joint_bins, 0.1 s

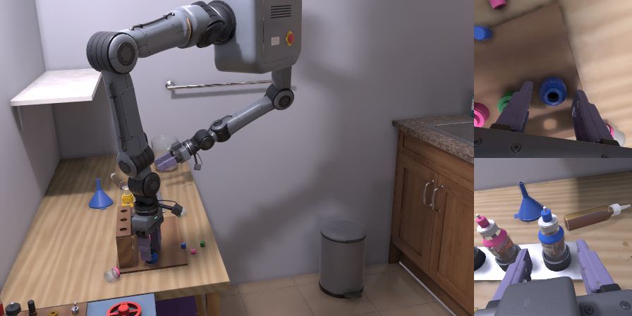R joints 8 22 -54 81 -7 1 18, 436 51 96, 53 76 -37, 82 -57 0, 61. L joints 40 87 -129 103 -2 -15 107, 55 517 40, 0 0 -100, -26 97 0, 52. Torso joints 657. Base. Camera -843 1400 717, 53 -79 -31, -84 -55 -3

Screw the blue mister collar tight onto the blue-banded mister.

128 128 128 128 128 128 128 165 114 126 142 125 128 128 128 142 128 128 128 128
